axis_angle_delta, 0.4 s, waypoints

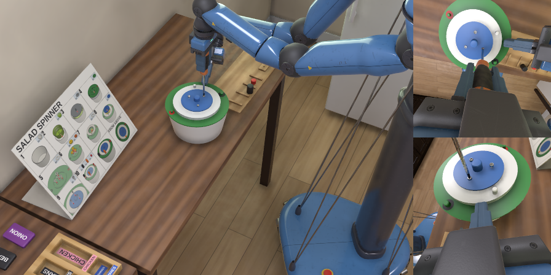R 559 -257 132, 27 78 -57, 95 -32 1, 0. L 568 -178 274, 2 0 -100, -50 -87 -1, 30. Base. Camera 651 1219 1458, -5 -67 -74, -100 6 0

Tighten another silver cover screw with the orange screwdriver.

right position: 0.0 0.0 -0.5; rotation: -0.61 0.79 -0.10 0.6; gripper: 0.0
left position: 0.0 0.0 -0.3; rotation: 0.01 0.02 -1.00 23.7; gripper: 0.0
base: 0.0 0.0 0.0
